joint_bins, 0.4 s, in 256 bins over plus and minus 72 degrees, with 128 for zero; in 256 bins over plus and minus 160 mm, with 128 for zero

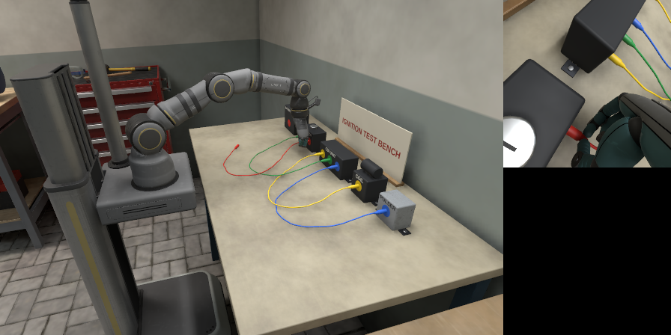R joints -15 60 -6 45 -2 77 113, 615 112 35, 11 48 -87, -16 -86 -49, 0, tips 14 31 90, 16 47 90, 6 37 58. Torso joints 493. Base. Camera 153 -922 535, 21 85 -47, 97 -26 -3

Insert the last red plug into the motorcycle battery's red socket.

127 104 126 158 124 122 122 34 128 127 128 127 129 127 128 127 129 128 128 128 128
